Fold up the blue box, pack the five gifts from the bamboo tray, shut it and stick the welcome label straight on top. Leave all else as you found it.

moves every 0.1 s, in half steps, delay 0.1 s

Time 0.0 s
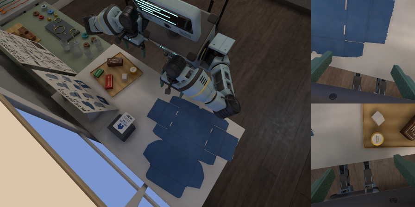C566 R468665404500600499418500557110e408648437 L519681349500600500418500557110e580660317

hold
R500494500 L500494500
R501482502e501480506 L500482500e499486503
R501466502e503462510 L501466502e502470504
R501454502498500501500e505454509 L501454502498500501500e501458506
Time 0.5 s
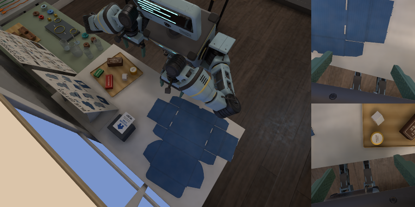C566 R468661405500600499418500557110e409643438 L519677349500600500418500557110e580656318

R500450500e505454506 L500450500e501454506
R500452500e505456506 L500452500e503454505
R500466500e503466505 L500466500e503466505
R500468500e503466505 L500466500e503466505
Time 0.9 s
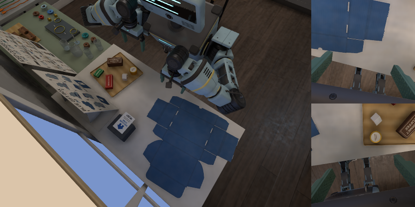C566 R468650405499600499418500557110e410634440 L519666349500600500418500557110e581647319

R499462498e503462505 L500462500e503462505
R500460500e503460505 L500460500e503460505
R500462500e504458507 L500462500e505460504
R499472498e500466509 L500472500e506466503
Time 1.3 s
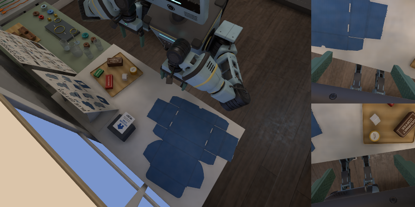C566 R468641405499600499418500557110e411625441 L519657349500600500418500557110e581638320

R499488498502500499500e498484505 L499490498502500499500e506486503
R499498498
R499502498
hold
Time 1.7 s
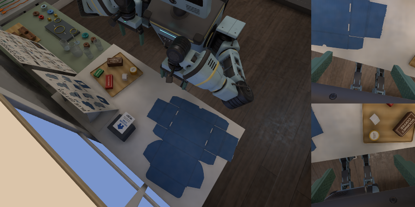C566 R468641404500600500418500557110e411623442 L519657349500600500418500557110e582636320

hold
hold
B500502500
B500505501
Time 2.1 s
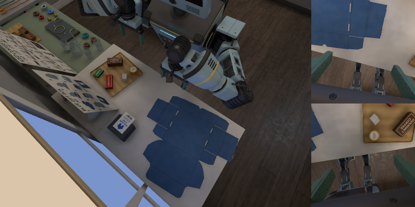C566 R468641404500600499418500557110e411623441 L519657349500600500418500557110e582636320

B500509502
B499513502
B499517502
B499521503
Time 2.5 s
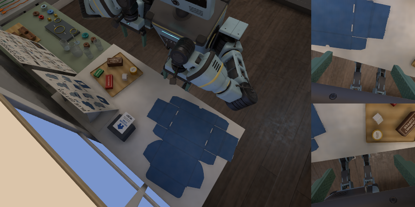C566 R473641401500600499417500556110e416623438 L524657346500600500418500557110e587636318

B499524504
B499527505
B499530505
B499532505
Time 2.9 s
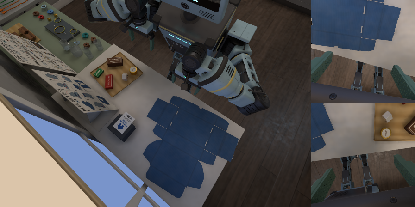C566 R484641394500600499417500555110e426623430 L536657339500600500417500555110e599636312

B498534506
B498536506
B498536506
B498537506
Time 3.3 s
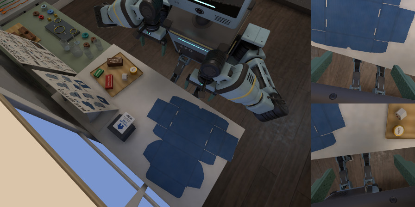C566 R500641383500600499416500554110e440623419 L553657330500600500416500554110e615636305

B498537506
B499537506
B499537506
B498535506
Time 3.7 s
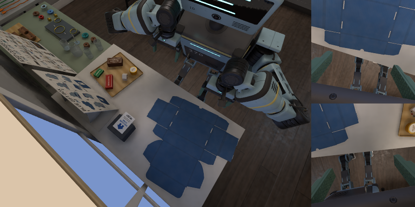C566 R516641373500600499415500552110e454623409 L569657321500600500415500552110e632636297

B498533506
B499532505
B499529505
B499526504
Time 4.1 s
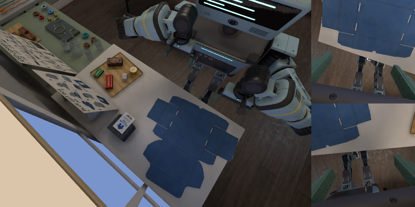C566 R527641367500600499414500551110e467623400 L582657315500600500414500551110e646636291

B499523504
B499520503
B499517503
B499513502
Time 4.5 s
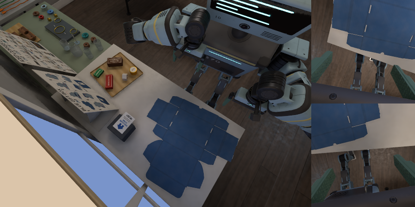C566 R536641362500600499413500550110e475623394 L591657311500600500413500550110e656636288

B500509502
hold
hold
hold
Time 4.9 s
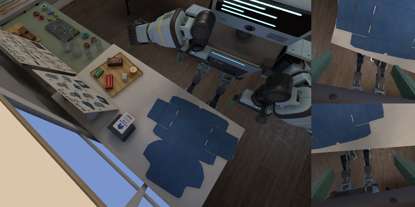C566 R538641360500600499413500550110e477623392 L593657310500600500413500550110e658636287

hold
hold
hold
hold
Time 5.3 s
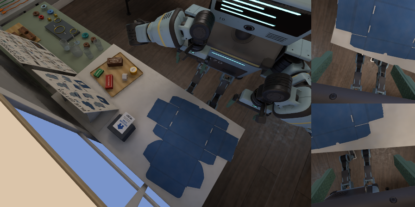C566 R538641360500600499413500550110e477623392 L593657310500600500413500550110e658636287

hold
R532508510514512470500e490512512 L489504540532486510500e527494504
R567512519527526440500e480536517 L477506576564472518500e548500502
R575500517532534431500e477550517 L471492578574464520500e543522500
R570484508532538431500e478552518 L468476569574460520500e536546499
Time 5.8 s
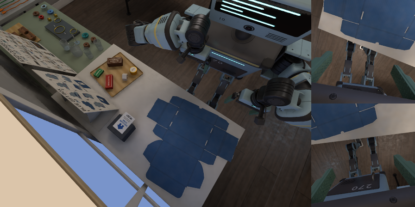C566 R547642363528595510422516561110e474629395 L590657320490595529408479534110e665637287

R562468497533542433500e480552522 L466458556574456515500e527558499
R552456486536544436500e482550525 L463446542575454513500e526552502
R539448475537544437500e483546527 L462438522574454511500e532542506
R525442462537546437500e483544532 L461432503572452507500e538534507
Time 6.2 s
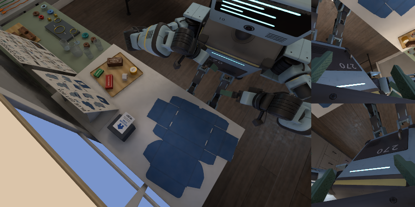C566 R559635362573566515458527586110e470639400 L582648331464565567408463485110e671648287

R508440451537548442500e485538535 L461430482571450506500
R494442442538548444500e486536537 L463430463570448504500
R478446432540550443500 L466432443569448502500
R463452425541550445500 L471440427569448502500
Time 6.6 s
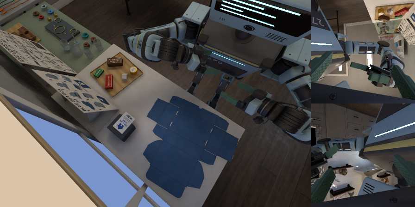C566 R559621348598521493506505600110e467647408 L573631324431522569428486433110e680653289

R444458419540550447500 L477446408571448501500
R428468416541550449500 L484458396570448499500
R416482418541550449500 L493472384569448498500
R406496421542550451500e492506549 L502484375567448499500
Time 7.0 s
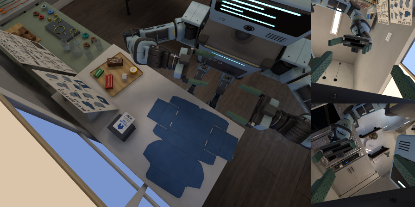C566 R547614332593493463534471589110e465652417 L569622305411495545455523414110e689656293

R398510427541548454500e494498548 L513498371564448498500
R393522434538546457500e495494546 L522508378560452498500
R391534444537544458500 L517508425538470498500
R397538455534540462500 L506504477
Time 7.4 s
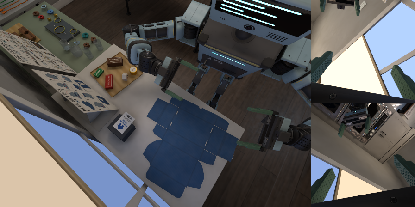C566 R524617317568481429544433560110e464652427 L572622279401485506486563423110e698652297

R438524476520524478500 L499500498500498500500
R477508492
R499502498500502500500
L501500502500500500500
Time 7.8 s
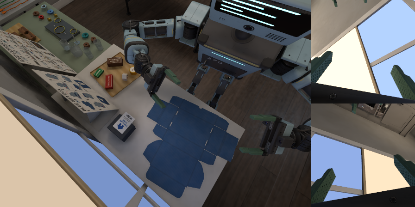C566 R512621312554482418541420544110e464650430 L573622278401485503488564424110e698652297

hold
R489496497499506498500 L502494490502494504500
R431478475493538488500 L517462434505466522500
R367460457487570475500 L537428377510436540500
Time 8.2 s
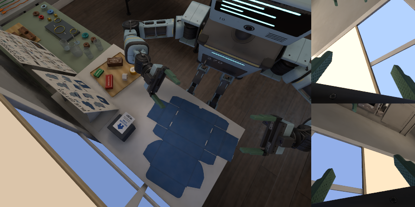C566 R509620311548480415542420543110e464650431 L573620275402481498490565425110e698652297

R348462469484578474500 L557426368513430545500
R354472489487574475500 L571440386513434543500
R382496503497562468500 L571466408520444537500
R415524506504548457500 L564488428528456533500
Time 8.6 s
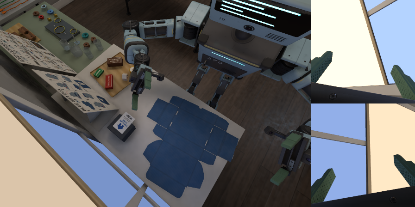C566 R478613306493467406544414526110e464651430 L586606249425456450505571430110e698652297

R460566501520530444500 L531534452550474526500
R503606494533514433500 L496580475571492519500
R532624497542506433500 L478610496580500510500
R546628505545504440500e501490481 L474624511581500503500
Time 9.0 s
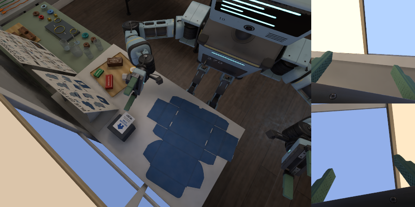C566 R472630305466495406505400504110e464651427 L590617240441473424501594466110e696652296

R550622519548504450500e500488487 L477624526575500497500
R556618529549504456500e500492487 L482624539570500491500
R561612543552502461500 L490620550566498483500
R563606555552502466500 L498616560562498481500
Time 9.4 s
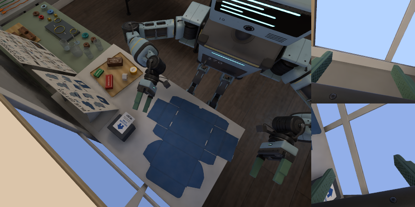C566 R486660311471546416466413464110e464649424 L586648248443526422507596527110e693652294

R566598565554502469500 L505614570559500478500e494494497
R566590574556500473500 L511606578556500473500
R565580585556498477500 L521596586554500469500
R564572595557498479500 L528590592551502469500
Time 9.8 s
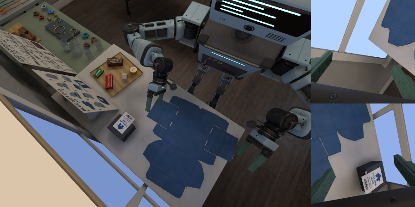C566 R499678325483577439451439437110e464649421 L589669263451562439521577560110e691651293

R560560602556496482500e502494490 L536580594549502468500
R560550609559494483500e502490490 L544572601548502466500
R553534614559494487500 L552560604546504462500
R551524618560492489500 L560552606547506460500
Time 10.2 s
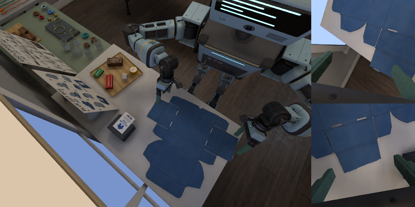C566 R512690348495597476448478417110e465648419 L598685284470589467537543582110e689652293

R532512583541494492500 L567540605544506459500e491496496
R511504530 L569526601541506458500
L548512570528506472500
R499500498500500500500 L518504525511502490500
